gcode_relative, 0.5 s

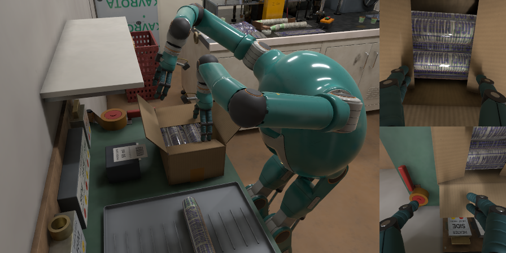R 515 -194 228, 39 -5 -92, 7 100 -2, 93, tips 0 -56 146, 12 54 147, -12 54 147. L 394 -53 123, 9 -2 -100, -8 -100 1, 126, tips 0 75 145, 12 -74 147, -12 -72 147. Base. Camera 720 791 727, -27 -79 -56, -95 32 0

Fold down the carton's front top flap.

T1 G91 G1 X89.3 Y28.8 Z10.8 A-0.7 B-11.7 C-0.1 S80.4
T1 M100 (thumb) 0.0 2.6 0.6
T1 M100 (index) 0.0 -3.9 0.0
T1 M100 (middle) 0.0 -2.4 0.0
T2 M100 (middle) 0.0 -2.5 -0.9
